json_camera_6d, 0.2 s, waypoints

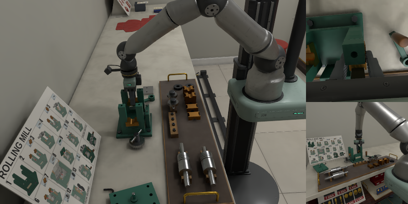R -86 -11 1119, 7 83 56, -1 -56 83, 33. Base. Camera 718, -7 -83 -56
{"arm": {"position": [-0.086, -0.011, 1.119], "rotation": [-0.997, 0.064, 0.029, -0.012, -0.560, 0.828], "gripper": 0.033}, "base": [0.000, 0.000, 0.000]}

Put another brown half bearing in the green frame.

{"arm": {"position": [-0.085, 0.003, 1.128], "rotation": [-0.998, 0.063, 0.027, -0.012, -0.559, 0.829], "gripper": 0.000}, "base": [0.000, 0.000, 0.000]}
